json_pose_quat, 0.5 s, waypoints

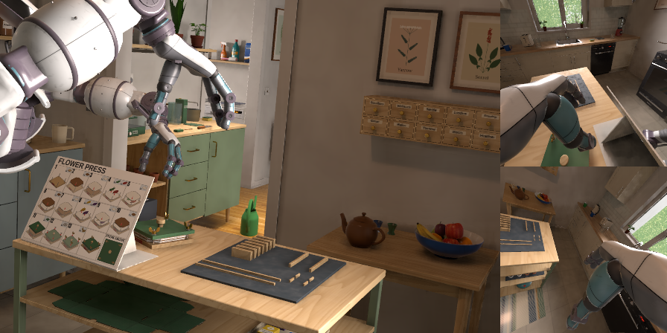R 393 -514 532, 1 -1 -100, 100 0 1, 119, tips 21 -14 152, 30 130 154, 6 130 155. L 494 275 264, -36 -31 -88, -65 76 0, 80, tips 21 -8 153, 30 -108 154, 6 -108 154. Base. Camera 69 -1783 687, 34 92 -18, 94 -33 8
{"right": {"position": [0.393, -0.514, 0.532], "rotation": [0.007, 0.707, 0.707, 0.000], "gripper": 0.119, "thumb": [0.021, -0.014, 0.152], "index": [0.030, 0.130, 0.154], "middle": [0.006, 0.130, 0.155]}, "left": {"position": [0.494, 0.275, 0.264], "rotation": [0.230, 0.333, -0.911, 0.085], "gripper": 0.080, "thumb": [0.021, -0.008, 0.153], "index": [0.030, -0.108, 0.154], "middle": [0.006, -0.108, 0.154]}, "base": [0.000, 0.000, 0.000]}

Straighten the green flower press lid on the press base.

{"done": true}
